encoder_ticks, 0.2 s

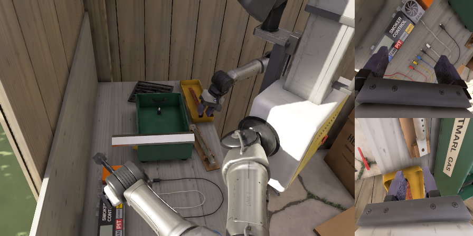R joints 63 48 -84 128 -119 69 -67, 405 -119 89, 18 33 -93, 51 78 37, 35. L joints 64 129 -74 137 -70 50 -6, 240 483 249, 40 -23 -89, -20 -97 16, 94. Torso joints 324. Base. Camera -161 768 965, 47 -58 -66, -74 -67 6
2769,2592,1092,3506,689,2835,1290,35,2776,3513,1206,3608,1246,2613,1984,94,324,0,0,2048

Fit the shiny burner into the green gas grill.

2751,2536,1078,3562,620,2881,1374,35,2776,3512,1206,3607,1246,2614,1984,94,324,0,0,2048
